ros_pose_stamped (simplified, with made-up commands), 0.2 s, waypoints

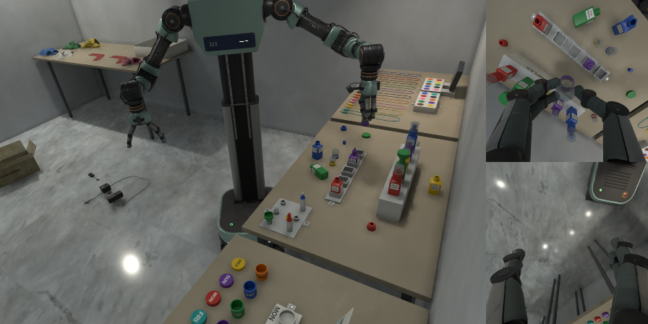R 407 -388 223, 1 0 -100, -21 98 0, 126, tips 0 -75 146, 12 74 147, -12 74 147. L 452 526 294, 7 1 -100, -99 -8 -7, 19, tips 0 18 144, 12 -18 146, -12 -18 146. Base. Camera 1640 132 897, -83 -7 -55, -3 100 -9
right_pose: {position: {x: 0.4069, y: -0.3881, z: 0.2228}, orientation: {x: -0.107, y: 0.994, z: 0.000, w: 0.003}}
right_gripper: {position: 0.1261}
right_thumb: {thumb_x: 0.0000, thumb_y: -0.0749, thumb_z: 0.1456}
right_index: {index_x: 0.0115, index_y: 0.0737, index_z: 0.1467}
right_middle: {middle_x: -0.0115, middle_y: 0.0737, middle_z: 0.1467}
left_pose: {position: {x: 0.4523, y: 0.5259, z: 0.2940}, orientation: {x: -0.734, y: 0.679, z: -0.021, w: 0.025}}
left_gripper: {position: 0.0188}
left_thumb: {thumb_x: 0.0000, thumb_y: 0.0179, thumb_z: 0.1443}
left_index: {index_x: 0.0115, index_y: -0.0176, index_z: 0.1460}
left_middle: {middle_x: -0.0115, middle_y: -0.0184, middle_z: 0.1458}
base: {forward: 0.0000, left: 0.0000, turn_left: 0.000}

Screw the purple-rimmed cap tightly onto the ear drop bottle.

right_pose: {position: {x: 0.4086, y: -0.3871, z: 0.2224}, orientation: {x: -0.107, y: 0.994, z: -0.001, w: 0.001}}
right_index: {index_x: 0.0115, index_y: 0.0736, index_z: 0.1468}
right_middle: {middle_x: -0.0115, middle_y: 0.0736, middle_z: 0.1468}
left_pose: {position: {x: 0.4542, y: 0.5272, z: 0.2923}, orientation: {x: -0.734, y: 0.679, z: -0.021, w: 0.024}}
left_gripper: {position: 0.0040}
left_thumb: {thumb_x: 0.0000, thumb_y: -0.0002, thumb_z: 0.1371}
left_index: {index_x: 0.0115, index_y: -0.0026, index_z: 0.1405}
left_middle: {middle_x: -0.0115, middle_y: -0.0025, middle_z: 0.1398}
base: {forward: -0.0175, left: -0.0080, turn_left: 0.000}
